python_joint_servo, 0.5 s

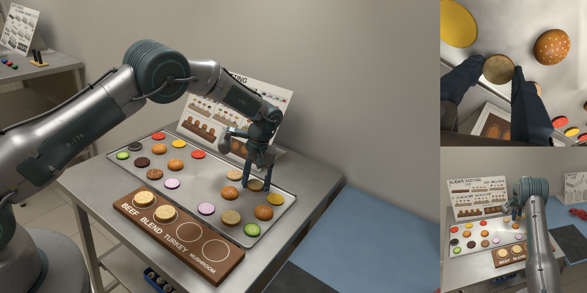R joints 48 56 68 5 60 -45, 493 -493 17, 0 10 -99, 10 99 10, 53. Torso joints 205. Base. Camera -321 -434 648, 85 4 -52, 8 -99 6
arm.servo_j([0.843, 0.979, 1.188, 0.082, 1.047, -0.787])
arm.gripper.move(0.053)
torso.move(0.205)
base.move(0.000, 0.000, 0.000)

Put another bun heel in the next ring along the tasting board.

arm.servo_j([0.854, 0.833, 1.358, 0.087, 1.027, -0.802])
arm.gripper.move(0.047)
